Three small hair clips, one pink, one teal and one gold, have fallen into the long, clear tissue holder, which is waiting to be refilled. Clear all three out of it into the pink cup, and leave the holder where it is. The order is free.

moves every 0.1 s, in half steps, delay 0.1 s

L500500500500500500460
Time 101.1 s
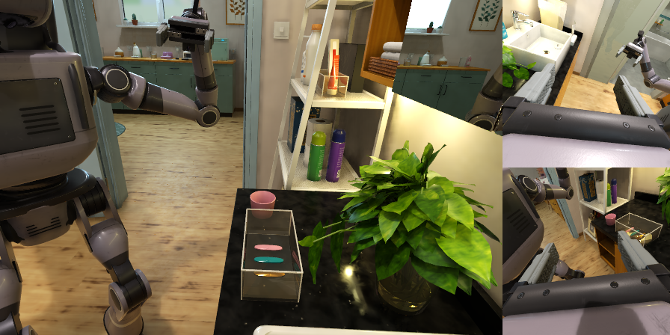C525 R403540323548522585586505450094e327571305 L458503415503526403401489494094e458559486

L507510498502496501460
L518528493505490504460
L534550488508480506466
L548568484511472509500
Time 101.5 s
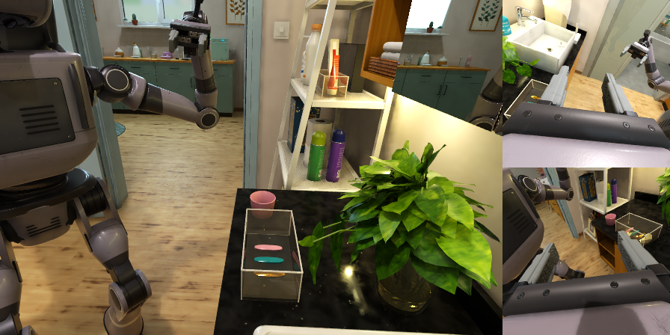C525 R403540323548522585586505450094e327571305 L461509413510529405402487486046e457563486

L559586480514466511500
L567600476517460513500
L572608472518458516500
L572610472515458517500
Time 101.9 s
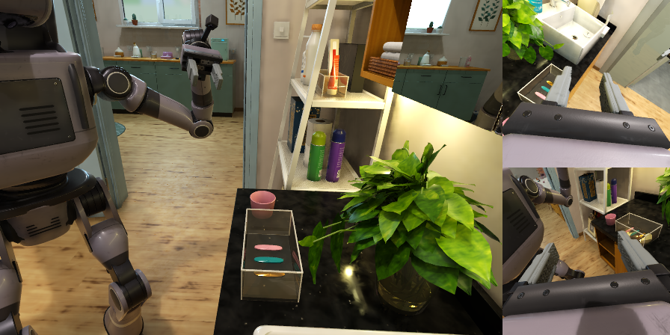C525 R403540323548522585586505450094e327571305 L475529408531541414411481459046e451571487

L570610471515456519500
L569608470516456522500
L566606470517456523500
L563608470519456525500
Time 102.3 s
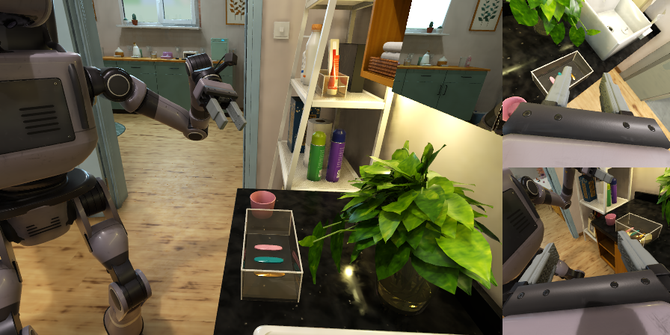C525 R403540323548522585586505450094e327571305 L490552401548557433432475431046e450572488

L558602471520456526500e537476468
L554596473523458526500e541488443
L548592477525458527500e539502424
L546588480528458526500e533512412
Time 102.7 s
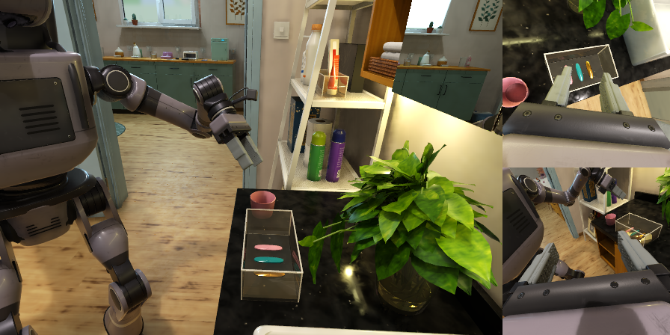C525 R403540323548522585586505450094e327571305 L502573396552575460462478410046e457569478

L540588481528460526500e529504414
L536592480526462525500e528488428
L533596487523470523500e518488443
L526598492515480519500
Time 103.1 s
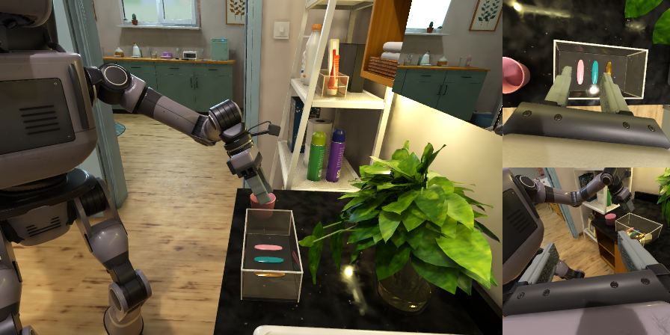C525 R403540323548522585586505450094e327571305 L510592392544589489490493401046e463569462

L518592496508490516500
L513582500501498511500
L510566500500500507500
L506550499501500506500
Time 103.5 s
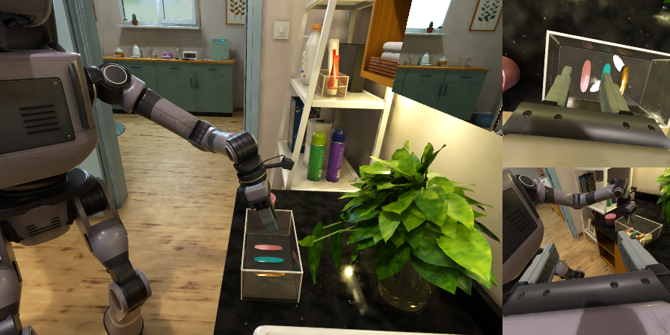C525 R403540323548522585586505450094e327571305 L513610391536593494495495400046e461572458

L503532500
L502514501
L502502501499500502500
hold
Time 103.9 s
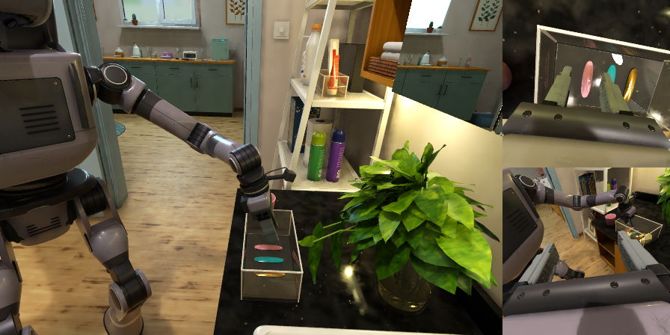C525 R403540323548522585586505450094e327571305 L513614391534594494495496400046e460573457

L500498500500500500488
L502506497503498500500
L506518492506494499500
L510530490506494499500
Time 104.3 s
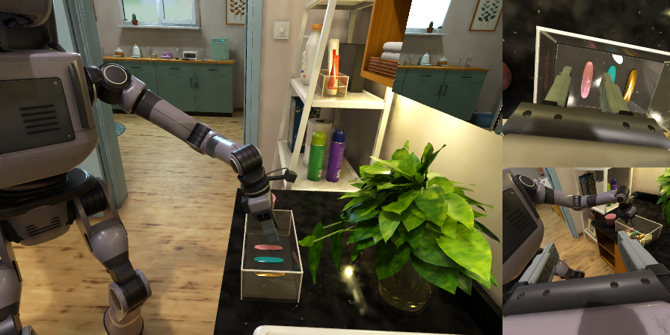C525 R403540323548522585586505450094e327571305 L514616391534594497497498400034e460573455

L513536493506494499500
L512536497
L508528499
L504518501
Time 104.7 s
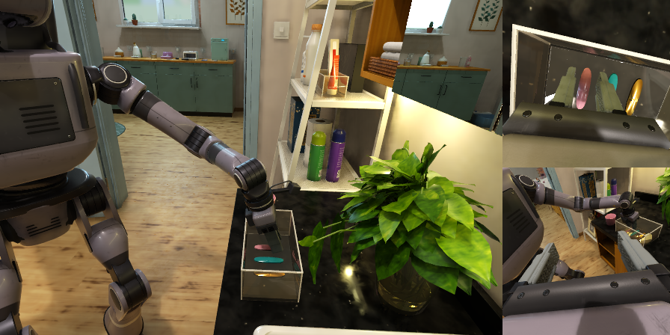C525 R403540323548522585586505450094e327571305 L517623389534594500500500400034e460574451

hold
hold
L500500500500500500473
hold
hold
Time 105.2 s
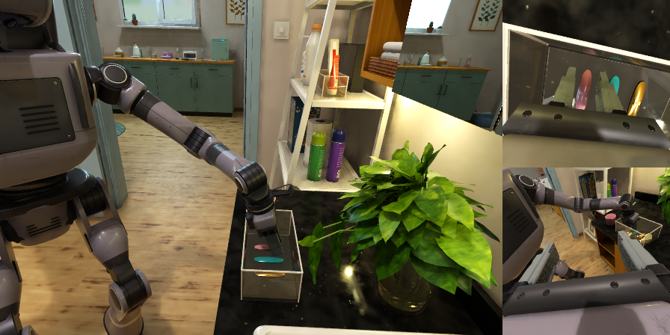C525 R403540323548522585586505450094e327571305 L517624389534594500500500400034e459575451

hold
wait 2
R500498500
R500490500e500490500 L500490500e500492500
R500474500e500476500 L500474500e500476500
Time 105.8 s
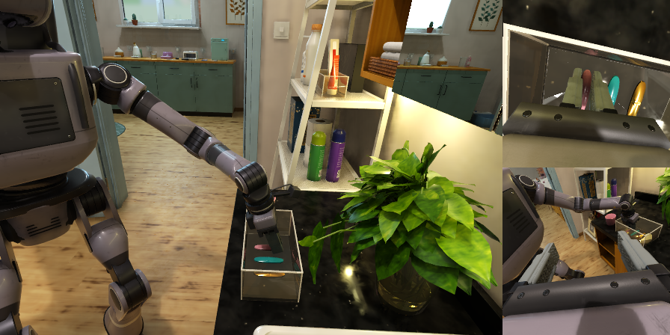C525 R403539323548522585586505450094e327570305 L517623389534594500500500400017e459574451

R500458500e501460498 L500458500e500462500
R500448500e501454498 L500448500e502456501
R500452500e501454498 L500450500e502456501
R500458500e500458500 L500456500e500458500
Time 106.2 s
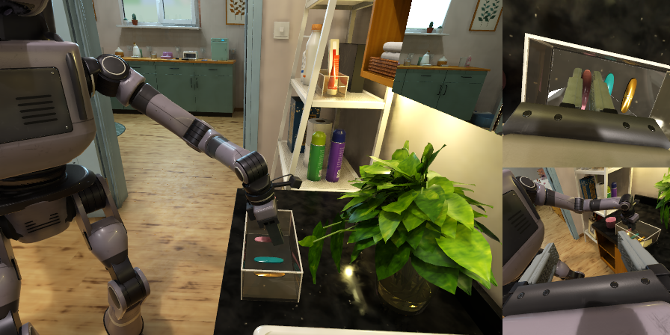C525 R403530323548522585586505450094e328561305 L517614389534594500500500400017e460565451

R500458500e500458500 L500458500e500458500
R500458500e500458500 L500460500e500458500
R500460500e499460502 L502462501e500458500
R500470500e496466505 L502470501e498462499
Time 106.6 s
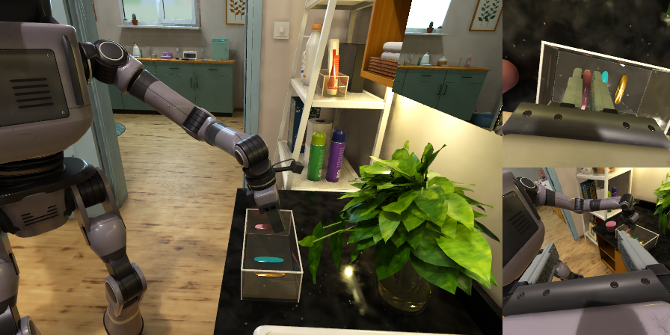C525 R403521323548522585586505450094e328552305 L517605389534594500500500400017e460556451

Re496480505 L500486500e498476499
Le498494499
hold
hold
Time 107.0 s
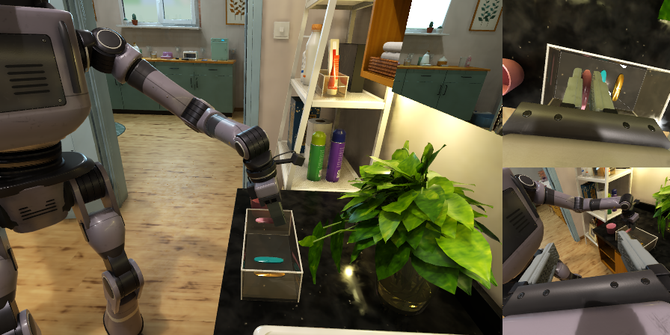C525 R403518323548522585586505450094e327550305 L517602390534594500500500400017e459554451

hold
L499482502499500494500
L499468504500498487500e508488519
L500464513502492481500e512482527
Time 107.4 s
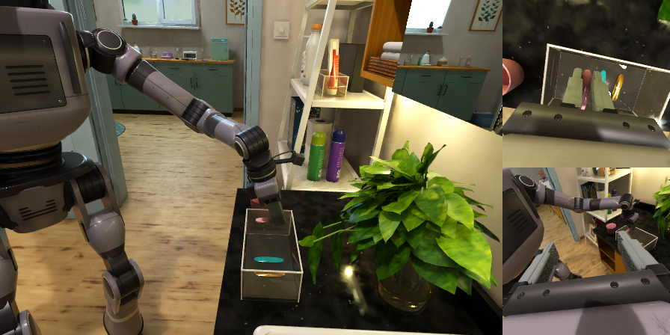C525 R403518323548522585586505450094e327549305 L517600390537593500500500400017e460553453

L501466518503488477500e512478530
L502472527504486475500e511480531
L503480535505484474500e508480529
L503488538505480474500e506482525
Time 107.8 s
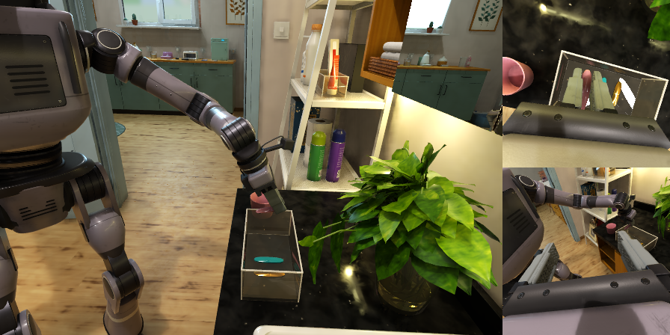C525 R403518323548522585586505450094e327549305 L517594395552585506509501400017e462548459

L503490538505480474500e507484520
L504494541505480474500e506486515
L502496540504480475500e506486512
L503496535504482478500e505486506
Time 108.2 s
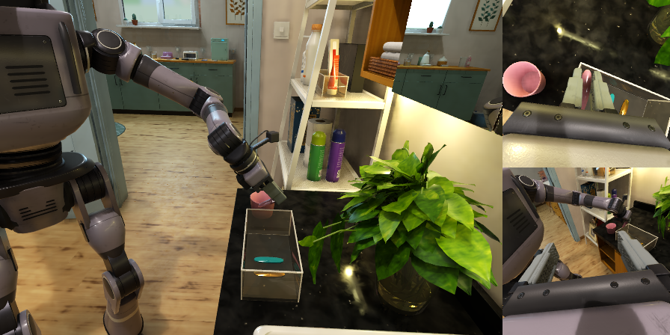C525 R403518323548522585586505450094e327549305 L518592403566573518525502403017e463545463

L503498532505484481500e508484503
L502498524504486485500e510482500
L500498520504490488500e510482497
L500498513502494494500e506488499
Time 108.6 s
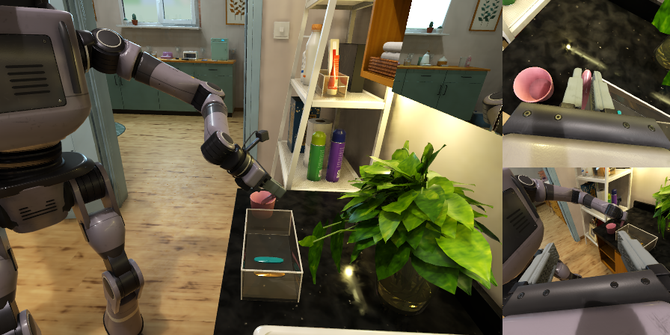C525 R403518323548522585586505450094e327549305 L518592409572563528536500407017e465542463

hold
hold
L501500498500500500500
L499500502
L496502515500500497500
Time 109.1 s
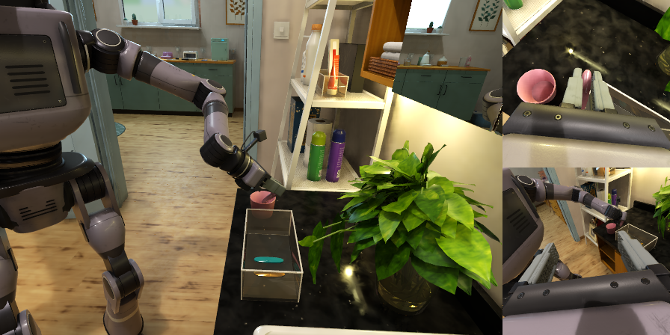C525 R403518323548522585586505450094e327549305 L518591411573562530537500407017e465541464

L493504532502500494500
L487506553505500491500
L483508568506500489500
L483518575504500488500
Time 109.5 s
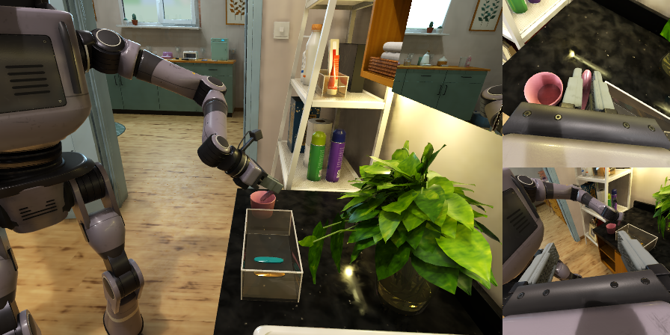C525 R403518323548522585586505450094e327549305 L516593419576557531537500407017e466536471

L482528572504500488500
L486542557503500492500
L491556538502500497500
L495560519
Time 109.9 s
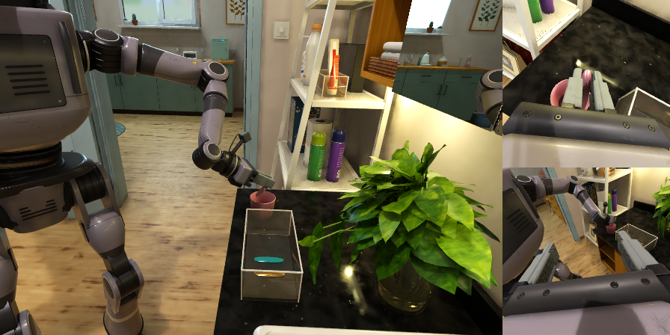C525 R403518323548522585586505450094e327549305 L513600433580551532537499407017e468528472

L498554506
L497542500
L498530499500500500510
L498516499500500500508
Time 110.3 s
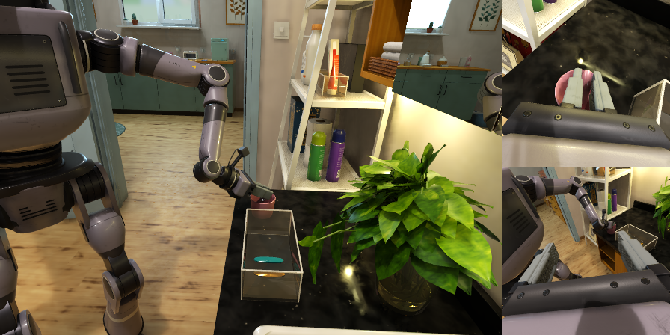C525 R403518323548522585586505450094e327549305 L513610434580550532537500407017e468531467

hold
hold
L500500500
hold
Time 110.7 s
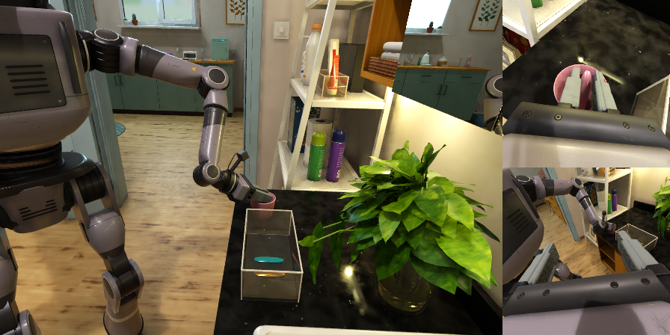C525 R403518323548522585586505450094e327549305 L513611434580550532537500407025e468532466

hold
hold
L497480498500500503500
L492458497498500506500
L489434491496500512500
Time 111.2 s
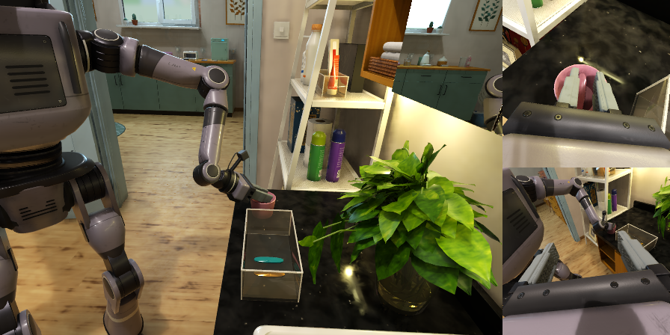C525 R403518323548522585586505450094e327549305 L512609434580551532537500407025e469529469

L486424482494502518509e501448538
L491436455494510524500
L498464430494516528500
L504490412495522529500
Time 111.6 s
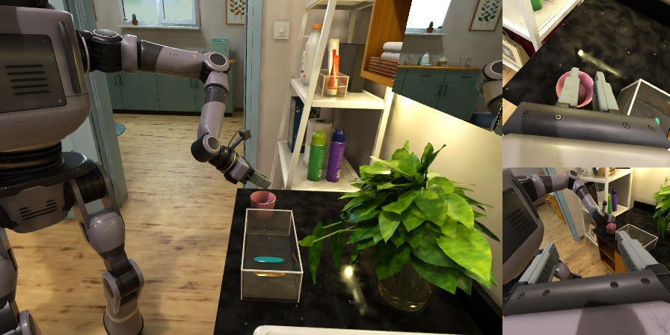C525 R403518323548522585586505450094e327549305 L510595427573564526533501405034e469521473

L508504408496524528500
L509510406496524528500
L509512406494524528500
L506512406494524528500
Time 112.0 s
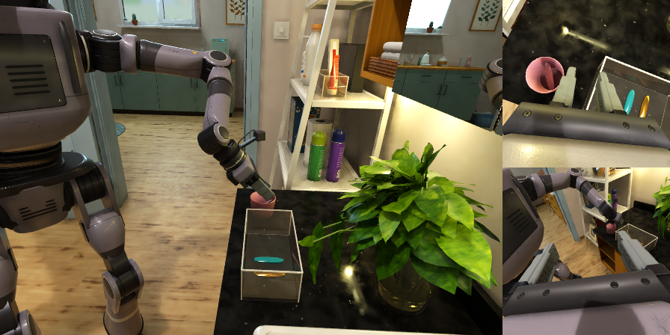C525 R403518323548522585586505450094e327549305 L511596407561579512515504401034e471521464

L506516406494524528500
L507528409496522528500e504506432
L506544416498518526500
L504556435497512520500
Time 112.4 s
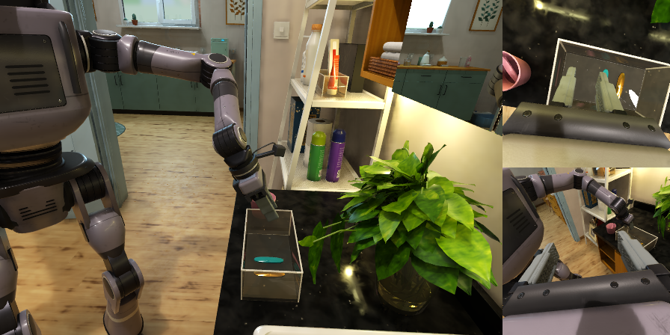C525 R403518323548522585586505450094e327549305 L513601388544590501498502400034e472523449

L501562456497506513500
L500554474498502509500
L499544484501502506500
L500524493
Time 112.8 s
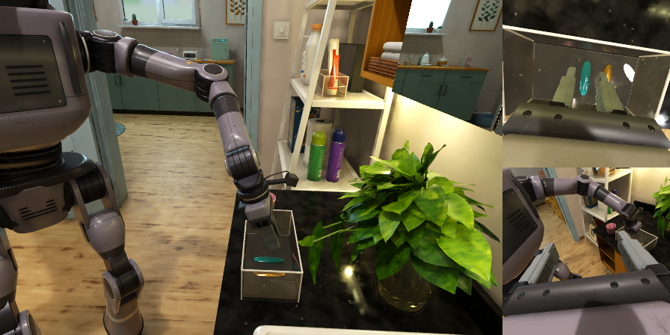C525 R403518323548522585586505450094e327549305 L513612379535594498494500400034e470530439

hold
L500500500
hold
L502502501
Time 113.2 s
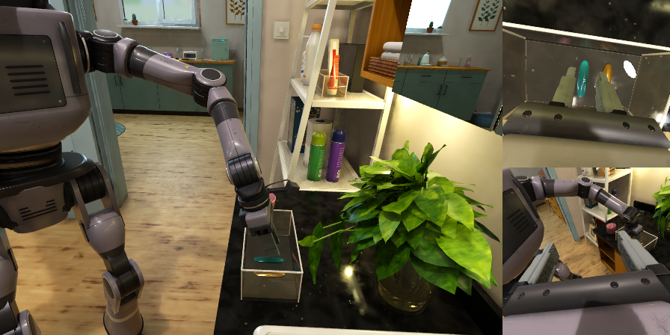C525 R403518323548522585586505450094e327549305 L513615378534594498493500400034e469531438

L506512502500498500500
L509526502500496500500
L510534503500494500500
L509534505500494500500
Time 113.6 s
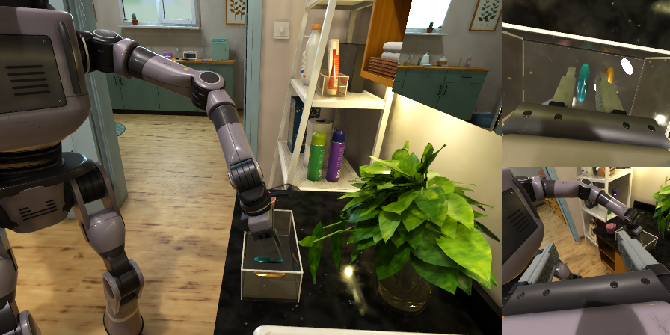C525 R403518323548522585586505450094e327549305 L515619378534594499496500400034e468534436

L509528505500496500500
L506522502500498500500
L504512501
hold
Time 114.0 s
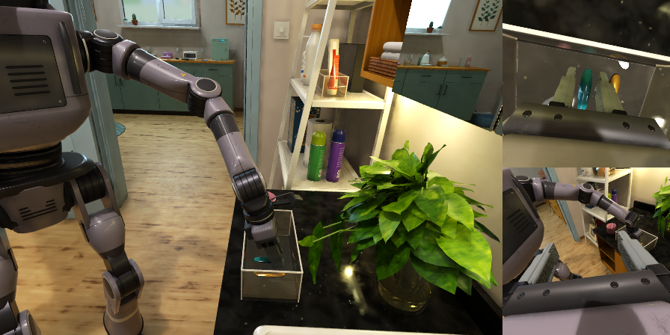C525 R403518323548522585586505450094e327549305 L516624379534594500498500400034e466537433

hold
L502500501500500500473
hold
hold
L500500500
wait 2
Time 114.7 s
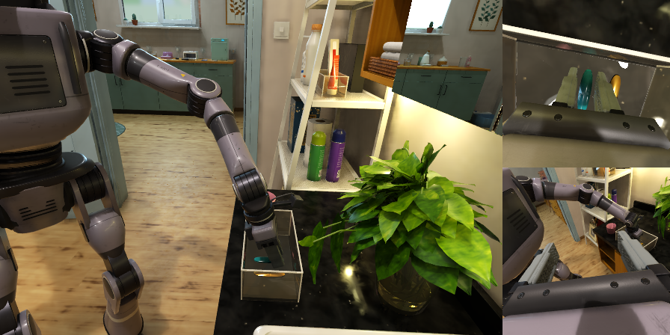C525 R403518323548522585586505450094e327549305 L516624379534594499498500400017e466537433

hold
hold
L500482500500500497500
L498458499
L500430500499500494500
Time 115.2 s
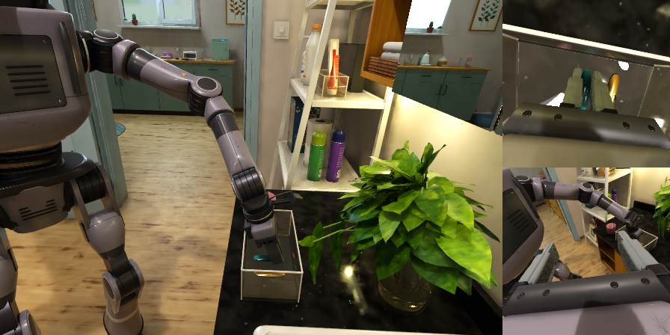C525 R403518323548522585586505450094e327549305 L516620379536593499498500400017e468534436

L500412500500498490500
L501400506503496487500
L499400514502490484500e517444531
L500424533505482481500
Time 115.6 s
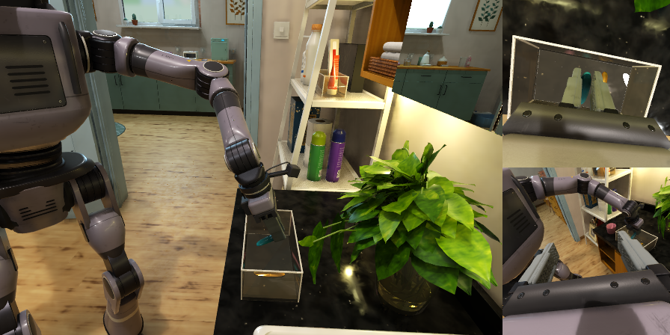C525 R403518323548522585586505450094e327549305 L516600380544590501502501400018e472523443

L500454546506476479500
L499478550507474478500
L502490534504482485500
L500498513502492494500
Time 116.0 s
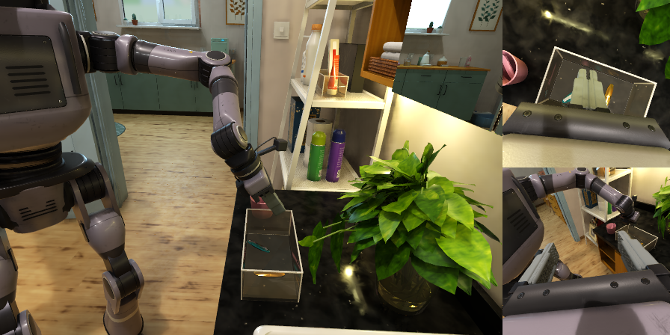C525 R403518323548522585586505450094e327549305 L516593389555582512518503402004e473520448

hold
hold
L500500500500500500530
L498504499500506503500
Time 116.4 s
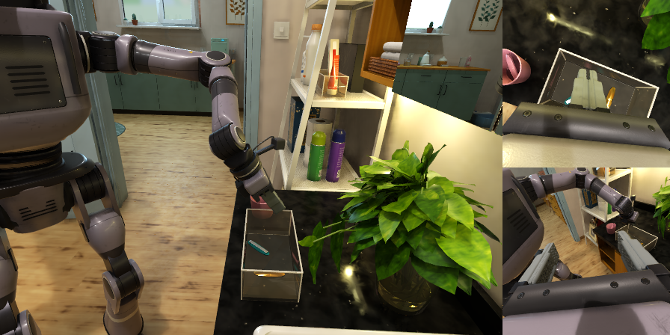C525 R403518323548522585586505450094e327549305 L516593389556582513519503402004e472520447

L497510498501512506500
L495516496501518511500
L495520496502522514500
L495522496502526517500
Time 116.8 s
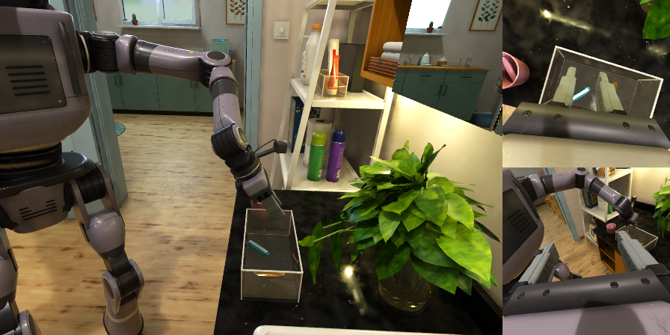C525 R403518323548522585586505450094e327549305 L515596389551586507506505400034e472521449

L492526494502530517500
L491526495501530518500
L492526497501530518500
L492524497502530517500
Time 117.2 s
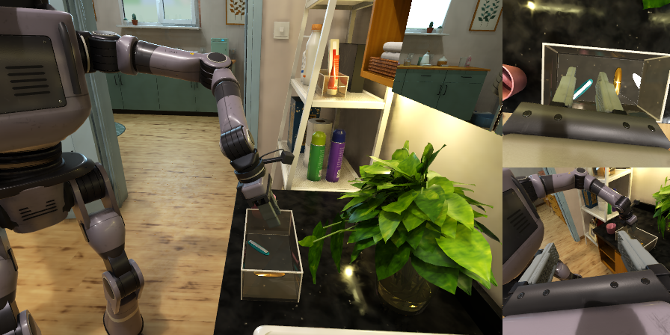C525 R403518323548522585586505450094e327549305 L513601388540592499484506401034e472522451

L491526495502530517500
L491526495502530517500
L491526495503530520500
L490524497503530520500
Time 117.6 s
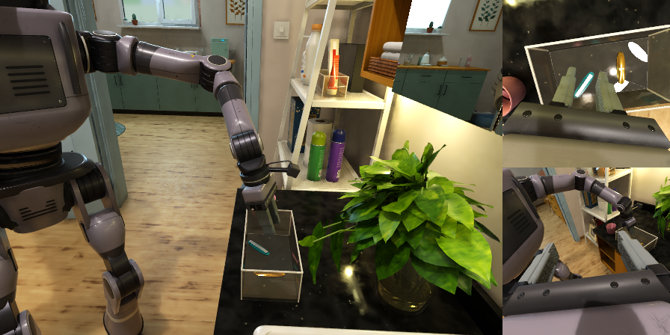C525 R403518323548522585586505450094e327549305 L512607387526596493462504408034e472524451

L490524497502530517500
L491524498502530517500
L491522498502528517500
L493520500502524514500
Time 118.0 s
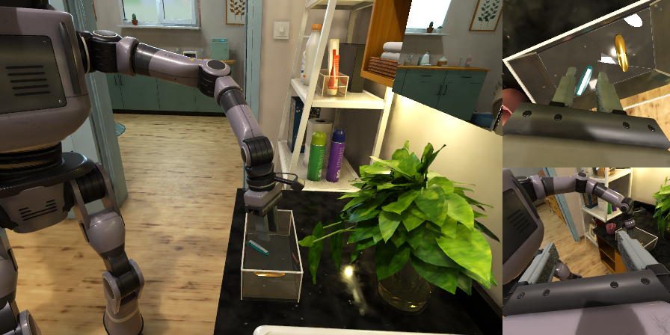C525 R403518323548522585586505450094e327549305 L510612386512599490443499418034e471527448

L493518500501520511500
L494514498501516508500
L496510499502512507500
hold
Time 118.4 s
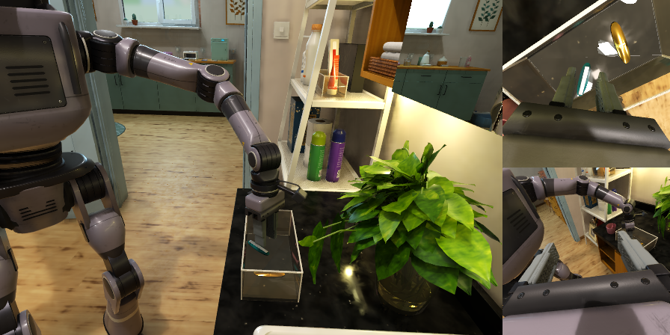C525 R403518323548522585586505450094e327549305 L508615386504599490433495426034e471529446

hold
L502500501500500500500
hold
L500500500
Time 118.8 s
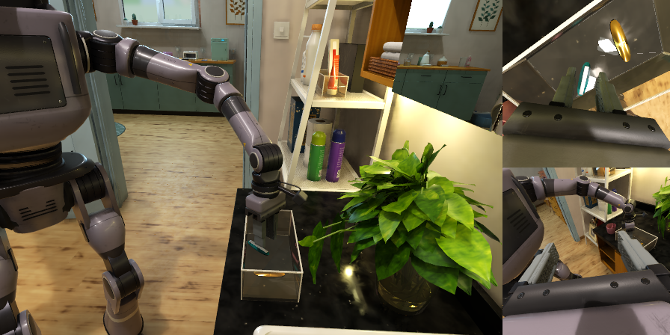C525 R403518323548522585586505450094e327549305 L508615386503599490433495426034e470530445

L498502499
L501514498500502500500
L502528497
L502536497500504500500
L502534494
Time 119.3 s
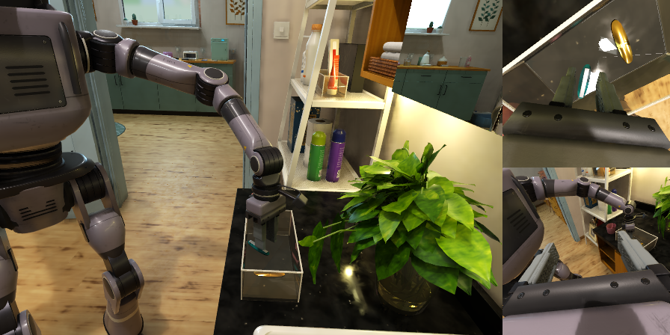C525 R403518323548522585586505450094e327549305 L509619385503600490432495427034e469533442

L502530497500502500500
L501522496500502500500
L500512500
hold
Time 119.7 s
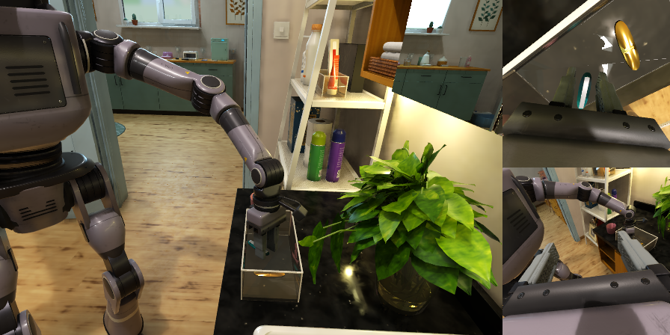C525 R403518323548522585586505450094e327549305 L509624385502600491430495428034e468536439

hold
L500500500
L500496500500500500473
hold
hold
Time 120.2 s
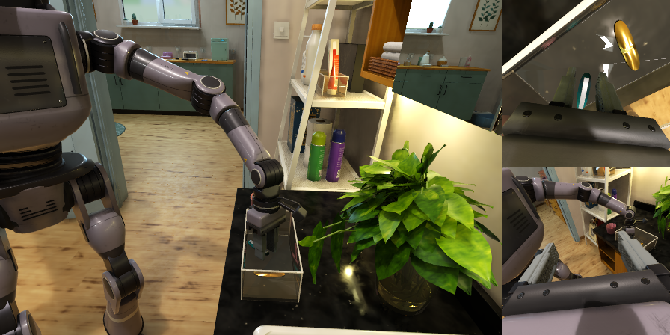C525 R403518323548522585586505450094e327550305 L509624385503600491430495429034e468535440

hold
hold
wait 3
L500480500498500499500
L500458500497500498500
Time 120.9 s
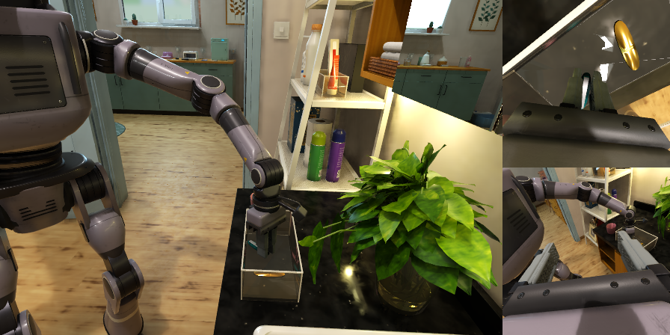C525 R403518323548522585586505450094e327550305 L509624385503600491430495429017e468534441

L501432498495500494500
L500416500495498494500
L502406504495494491500
L503412510494486488500e511446549
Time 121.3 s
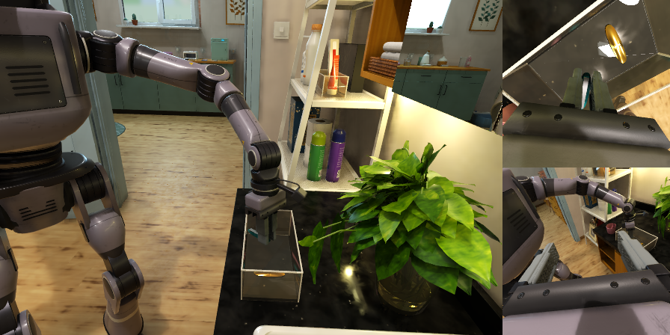C525 R403518323548522585586505450094e327549305 L509608385508599487431496428017e472525451

L502436514495478486500
L504460518498470486500
L504478521500466487500
L506484522500466487500
